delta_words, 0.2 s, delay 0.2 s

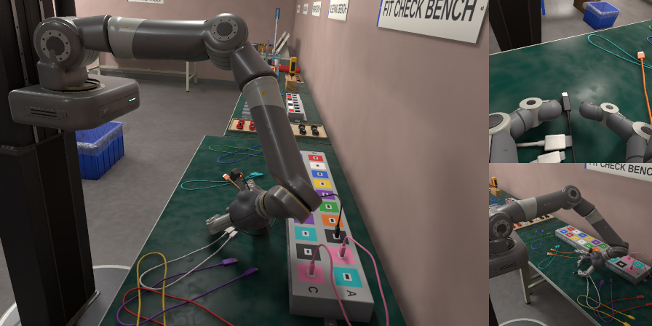R -27 503 822, -55 55 62, 66 -17 73, 22, tips 0 -24 158, 30 125 157, 0 22 160, -30 122 160. Base. Camera 1280, 2 39 92, 100 -6 0

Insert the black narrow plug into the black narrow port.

R left 3 down 15 away 4 tipnear 1 ccw 1 open 1t500500500i500499500m500500499r500504496 B500500500
